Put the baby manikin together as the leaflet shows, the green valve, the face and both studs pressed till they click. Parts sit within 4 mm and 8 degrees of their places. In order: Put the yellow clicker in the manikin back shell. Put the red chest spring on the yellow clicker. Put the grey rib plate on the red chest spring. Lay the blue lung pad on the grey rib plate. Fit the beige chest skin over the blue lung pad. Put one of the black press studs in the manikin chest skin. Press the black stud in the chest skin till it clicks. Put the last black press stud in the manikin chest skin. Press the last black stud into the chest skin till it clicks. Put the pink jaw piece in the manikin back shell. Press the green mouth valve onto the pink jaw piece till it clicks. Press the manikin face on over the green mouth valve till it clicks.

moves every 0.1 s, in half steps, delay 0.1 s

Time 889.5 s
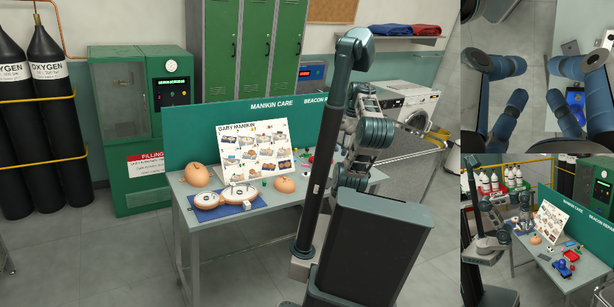C528 R628641533500600500529500596039t500471657i529500657m500529657r471500657e621590462

B531503577
B531503575
B530502574
B530502572
B529502570
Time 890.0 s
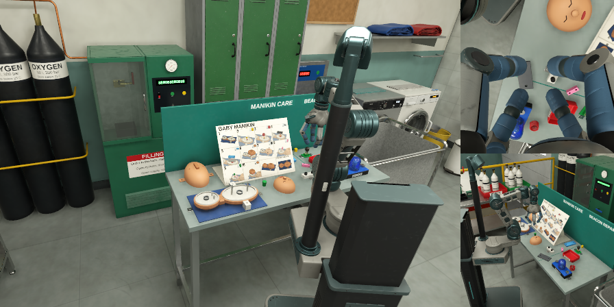C528 R600641548500600500498500600039t500471657i529500657m500529657r471500657e614590479

B527502568
B525502563
B524502559
B522502553
B520501548
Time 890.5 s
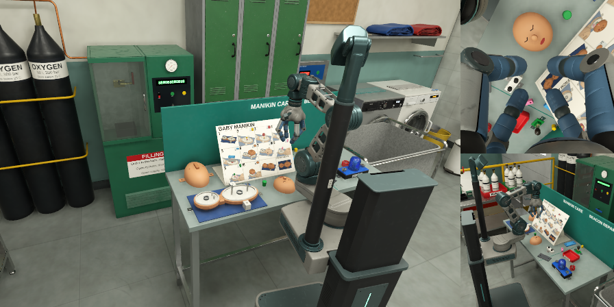C528 R574641554500600500472500596039t500471657i529500657m500529657r471500657e606590491

R502500500 B517501542
B515501537
B513501532
B510501525
B507501518
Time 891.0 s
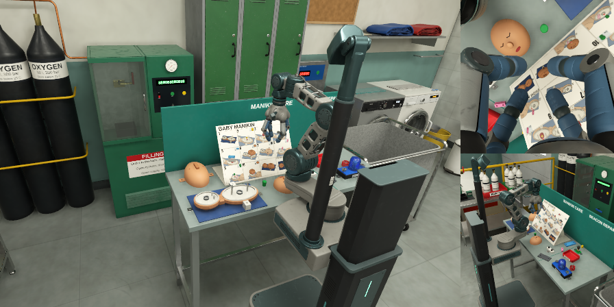C528 R560641555500600500460500591039t500471657i529500657m500529657r471500657e600590496

R502498500500502500500 B504501512
hold
hold
hold
Rt500493500i497500500m500491501r503500500 B500500500
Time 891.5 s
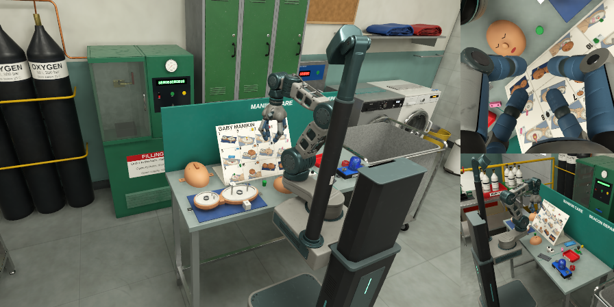C528 R558641555500600500459500591039t500471657i529500657m500529657r471500657e599590497

Rm500479491
Rm500479490
Rm500479489
Rm500481487
Rm500482486
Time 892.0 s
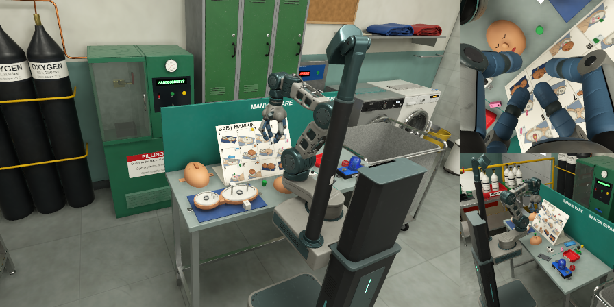C528 R558641555500600500459500591022t500464657i526500657m500505648r474500657e599590497

Rm500483485
Rm500485484
Rm500486483
Rm500490485
Rm500494487
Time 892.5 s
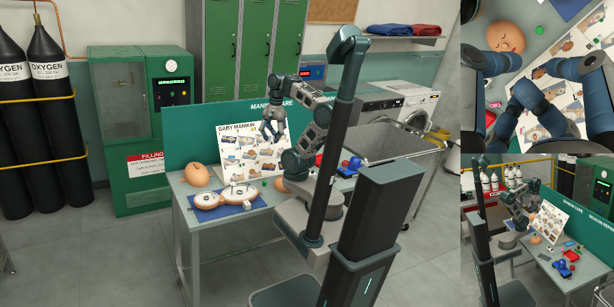C528 R558641555500600500459500591000t500464657i526500657m500480624r474500657e599590497

Rm500497490
Rt500511500m500499491
Rt500516502m500499491
Rt500524495m500500492
Rt500533483m500500492
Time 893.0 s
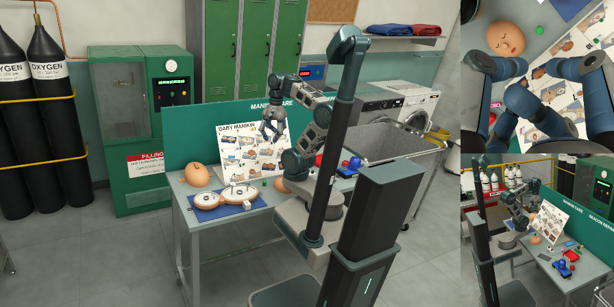C528 R558641555500600500459500591000t500476658i526500657m500476609r474500657e599590497

Rt500533477m500501492
Rt500527479m500501493
Rt500522481
Rt500518484
hold
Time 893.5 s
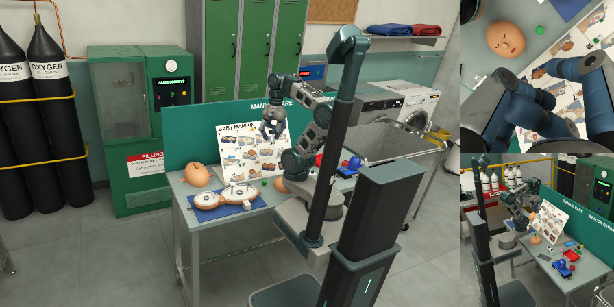C528 R558641555500600500459500591000t500518631i526500657m500480598r474500657e599590497

hold
Re509500507
Rt500508491e524500517
Re534500528
Re538500532
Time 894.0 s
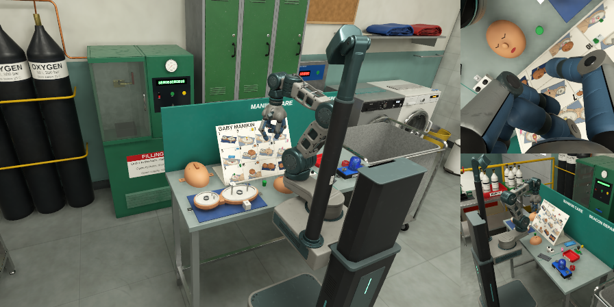C528 R558641555500600500459500591000t500521629i526500657m500481597r474500657e601590499

Re538498534
Re536496534
Re534496534
Re532496534
Re530496535
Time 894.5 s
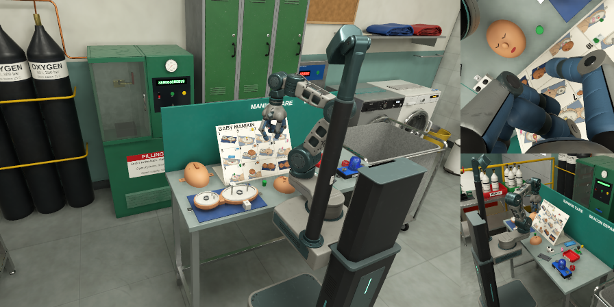C528 R558641555500600500459500591000t500521629i526500657m500481597r474500657e610590507

Re528494535
R509504505
R521508510500500502500e527500509
R534512516502500504500e534504502
R547514527502500504500e542504501
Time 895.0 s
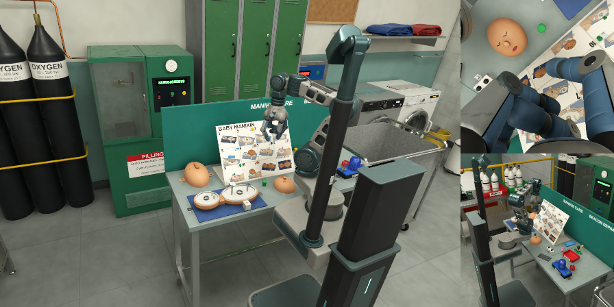C528 R561642556500600500459499591000t500521629i526500657m500481597r474500657e617589513

R552518532502500504500e554496512
R555522536505502505500e550498500
R568526546511502505500e540508477
R575528553515502504500e532514466
R585532566519504504500e528510464
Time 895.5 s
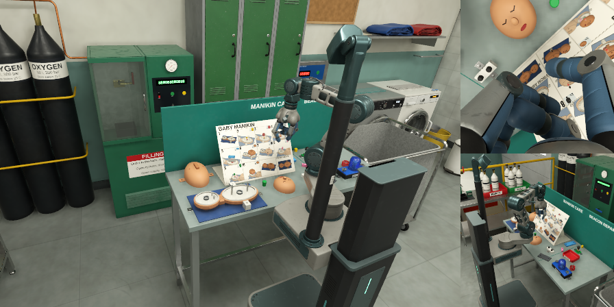C528 R576648566495600506460492591000t500521629i526500657m500481596r474500657e629589512

R594538581523504503500e522504467
R594540592527504505500
R588542598527504507500
R581542603525504509500
R575540608525504509500
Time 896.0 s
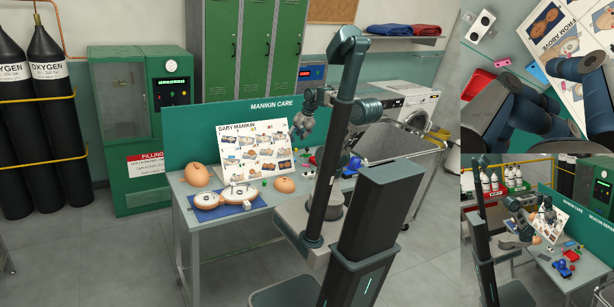C528 R600659590491596526464472589000t500521629i526500657m500481596r474500657e633589505

R566542613525504509500
R558544618525504511500
R549546621525502511500
R539550622525502509500
R527558622523504509500
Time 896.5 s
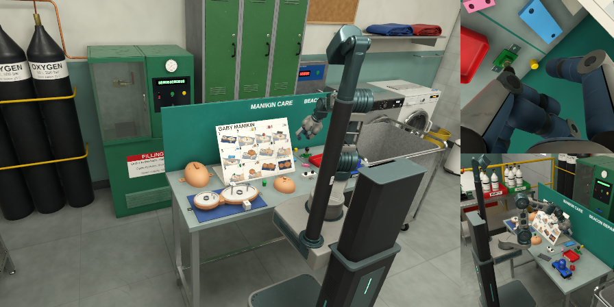C528 R616670621483587546469451582000t500521629i526500657m500481596r474500657e631584522

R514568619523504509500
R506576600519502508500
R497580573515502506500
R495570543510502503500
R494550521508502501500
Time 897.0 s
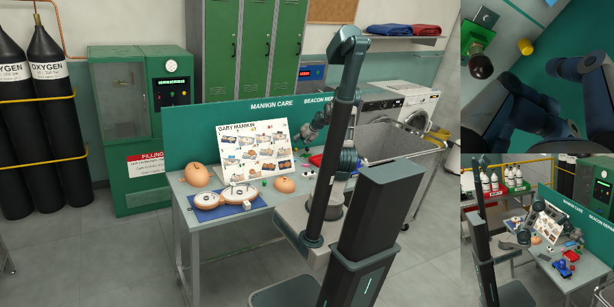C528 R619689646479578558475438574000t500521629i526500657m500481596r474500657e633591552

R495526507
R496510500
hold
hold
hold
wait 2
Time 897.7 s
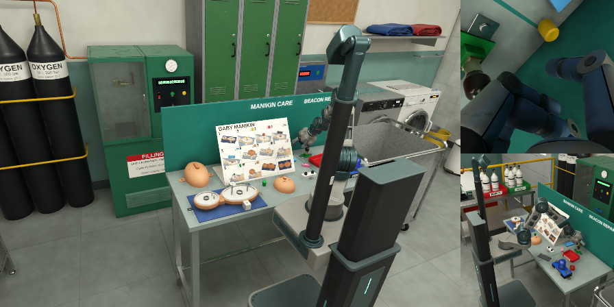C528 R619695648480577561475436573000t500521629i526500657m500481596r474500657e633594557

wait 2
R488502497
R475506495498500500500
R457510491496502500500
R446516488496502498500
R456526489498502498500
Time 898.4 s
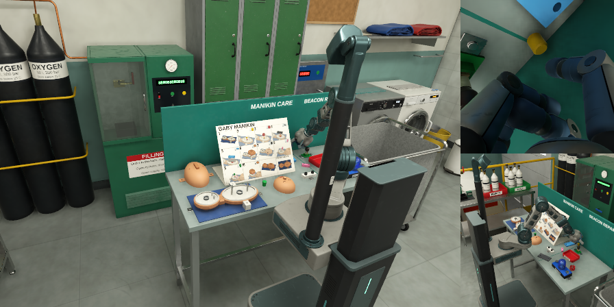C528 R610697646480578559476437574000t500521629i526500657m500481596r474500657e628593558

R475536495498502500500
R494536499
R498528500
R500516498
hold
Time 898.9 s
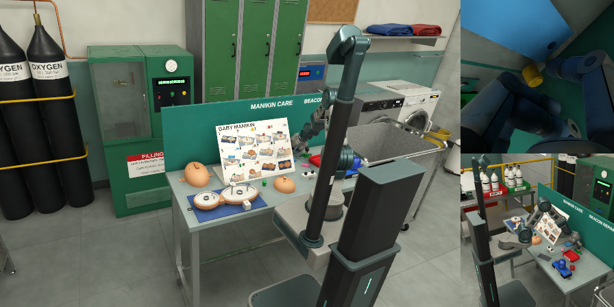C528 R607704645481579559476438575000t500521629i526500657m500481596r474500657e625596563

hold
hold
Ri490500501r510500501
hold
Ri490500501r510500501
Ri488500498r512500498
